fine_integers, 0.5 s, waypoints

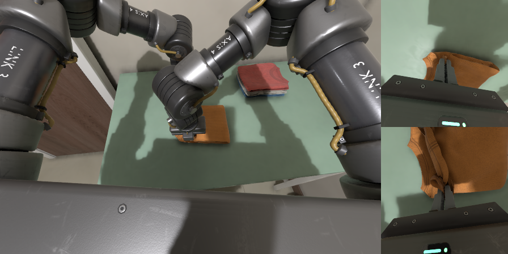R 379 18 40, 21 -7 -97, 6 -99 8, 5. L 516 31 41, -13 -9 -99, 7 -99 9, 3. Base. Camera 118 4 529, 51 3 -86, 5 -100 0
37898,1784,4024,30468,1109,3241,499,51582,3131,4065,30439,909,-1980,305,0,0,0

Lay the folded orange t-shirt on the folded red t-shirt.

37906,1434,3997,30377,987,3226,0,51613,2680,4047,30464,731,-2028,0,-8,0,-9
